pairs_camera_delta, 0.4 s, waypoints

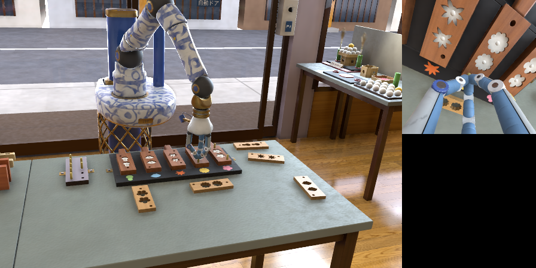R -8 75 1423, -5 93 37, 95 -7 30, 0, tips 0 -7 147, 6 2 146, -5 2 145. Base. Camera 664, 5 -93 -37

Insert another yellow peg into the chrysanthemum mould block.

position x=-3 y=-3 z=-1 rotation rx=+0.4 ry=-0.1 rz=+0.4 thumb thumb_x=+0 thumb_y=+0 thumb_z=+0 index index_x=+1 index_y=+0 index_z=+1 middle middle_x=+0 middle_y=+0 middle_z=+0 | base forward=+0 left=+0 turn_left=+0.0
